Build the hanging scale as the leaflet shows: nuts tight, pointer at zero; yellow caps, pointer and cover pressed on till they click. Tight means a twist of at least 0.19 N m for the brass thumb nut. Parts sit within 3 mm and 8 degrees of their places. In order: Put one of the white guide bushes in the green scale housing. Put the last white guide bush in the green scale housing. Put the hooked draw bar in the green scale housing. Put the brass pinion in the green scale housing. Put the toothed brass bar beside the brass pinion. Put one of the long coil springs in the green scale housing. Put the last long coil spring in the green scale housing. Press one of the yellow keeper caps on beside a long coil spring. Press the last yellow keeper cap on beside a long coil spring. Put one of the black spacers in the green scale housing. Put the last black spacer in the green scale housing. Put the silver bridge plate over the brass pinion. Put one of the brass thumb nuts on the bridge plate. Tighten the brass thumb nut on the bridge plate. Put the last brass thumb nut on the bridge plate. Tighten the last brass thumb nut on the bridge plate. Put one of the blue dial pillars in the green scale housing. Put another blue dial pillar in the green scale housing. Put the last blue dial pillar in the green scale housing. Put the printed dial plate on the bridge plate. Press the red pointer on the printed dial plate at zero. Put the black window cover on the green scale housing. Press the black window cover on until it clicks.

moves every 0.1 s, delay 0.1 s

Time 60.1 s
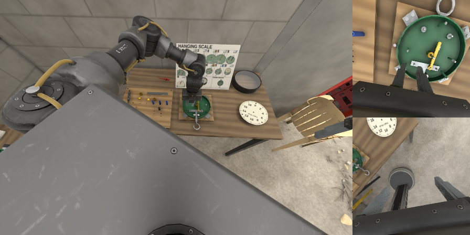C563 R616580273500600500582500443110e626480217 L521661360500600500600500495026e470562371 E534563

L441500492
L440500492e446496501
L439501492e445495498
L439500492500501500500
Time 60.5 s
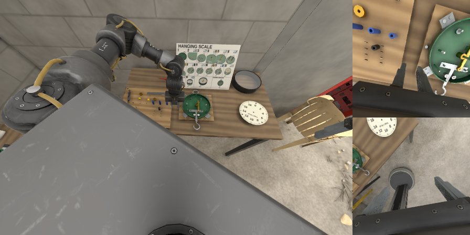C563 R616580273500600500582500443110e626480217 L497661357500600500600500495026e447561373 E534563

L439500492
L440500492
L441500492
L440500492
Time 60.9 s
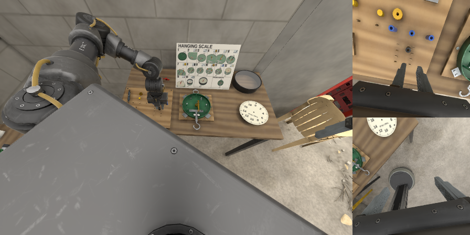C563 R616579273500600500582500443110e626480217 L473661354501600500600499494026e423559369 E534563

L439500492
L440500492
L440500492
L440501492
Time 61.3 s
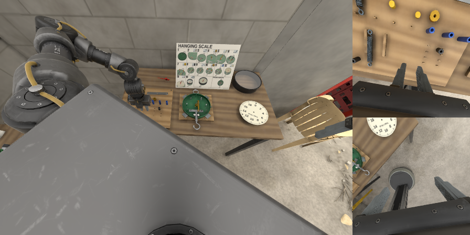C563 R616580273500600500582500443110e626480217 L448661351500600500600500494026e398556358 E534563

L441504492
L445509493
L458519495
L474527497
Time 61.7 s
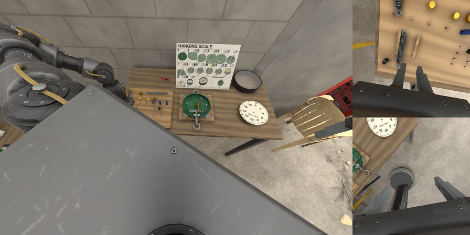C563 R616579273500600500582500443110e626480217 L425663348500600500600500494026e379552341 E534563

L489524499
L497515500
hold
hold
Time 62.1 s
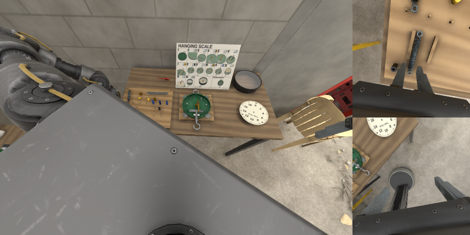C563 R616580273500600500582500443110e626480217 L418672347500600500600500494026e378554340 E534563

hold
hold
hold
L500506501500502500500
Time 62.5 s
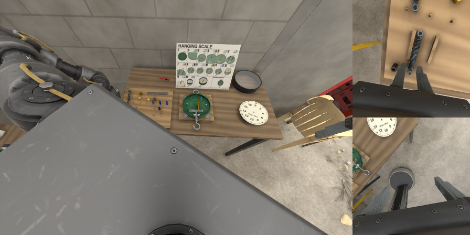C563 R616579273500600500582500443110e626480217 L418672347500600500600500494026e378554341 E534563

L500512500500504500500
L499515499
L499512499
L500508500
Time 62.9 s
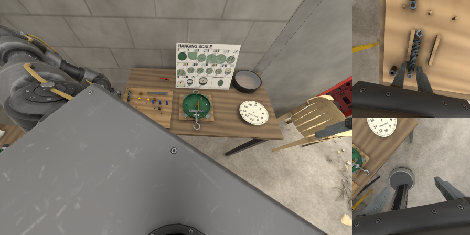C563 R616580273500600500582500443110e626480217 L417676347500600500600500490026e380556342 E534563

hold
hold
L500499500500500500474
hold
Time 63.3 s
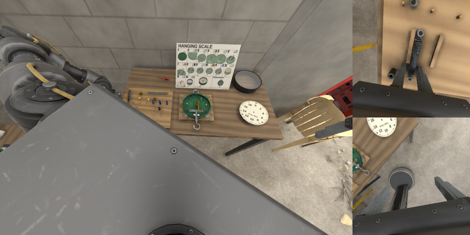C563 R616579273500600500582500443110e626480217 L418678347500600500600500490026e381557343 E534563

hold
hold
hold
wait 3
L499494500
